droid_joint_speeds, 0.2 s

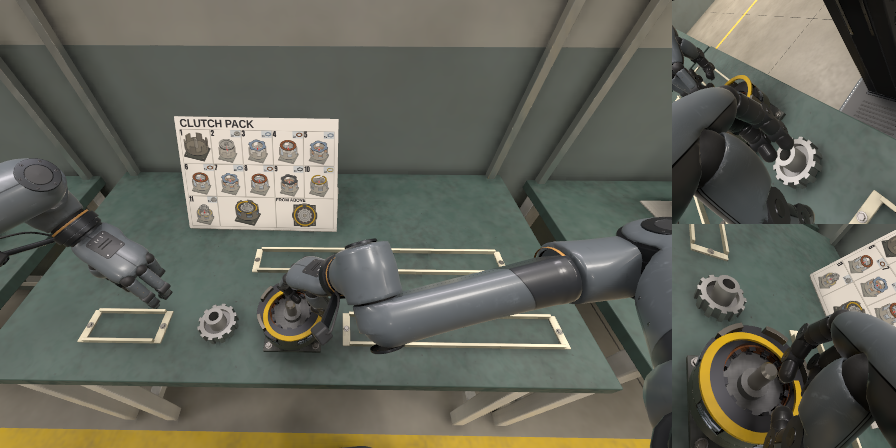R joints 57 55 -85 138 27 -59 61, 389 29 123, -1 1 -100, 68 73 0, 10, tips 17 28 108, 26 65 109, 6 44 75, -13 40 67. L joints 23 87 -27 110 123 -84 -91, 423 331 149, 1 0 -100, 42 91 1, 51, tips 17 -13 123, 27 -81 125, 6 -81 124, -13 -40 67. Torso joints 738. Base. Camera 129 -6 632, 67 -5 -74, -7 -100 0

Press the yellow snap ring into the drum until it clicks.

[-0.14, -0.37, 0.00, 0.01, -0.42, -0.74, 0.73, 0.89, 0.000, 0.000, 0.000, 0.000, 0.000, 0.000, 0.000, 0.000, 0.000, 0.000, 0.000, 0.000, 0.00, 0.00, 0.00, 0.00, 0.00, 0.00, 0.00, 0.47, 0.000, 0.000, 0.000, 0.000, 0.000, 0.000, 0.000, 0.000, 0.000, 0.000, 0.000, 0.000, 0.000, 0.000, 0.000, 0.00]
